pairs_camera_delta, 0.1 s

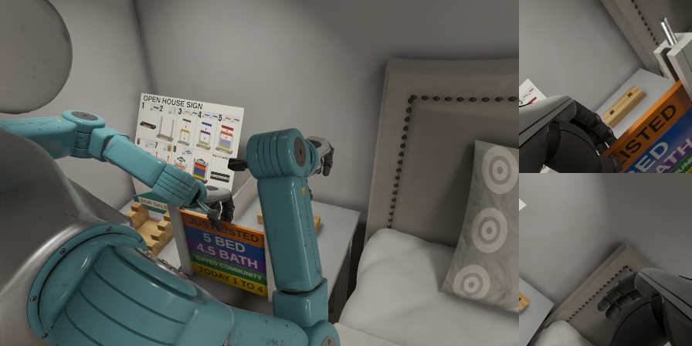R 105 16 745, 22 63 75, 47 -74 48, 49, tips 15 15 124, 24 78 125, 7 78 126. L -91 124 967, 9 80 59, -45 56 -69, 7, tips 15 -36 125, 24 -59 125, 7 -58 125. Base. Camera 1613, -6 -83 -55

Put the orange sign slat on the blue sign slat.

R: position x=+0 y=+0 z=+0 grip=+1 index index_x=+0 index_y=+0 index_z=+0 middle middle_x=+0 middle_y=+0 middle_z=+0 | L: position x=+0 y=+0 z=+0 grip=+4 thumb thumb_x=+0 thumb_y=+1 thumb_z=+0 index index_x=+0 index_y=-3 index_z=+0 middle middle_x=+0 middle_y=-3 middle_z=+0 | base forward=+0 left=+0 turn_left=+0.0
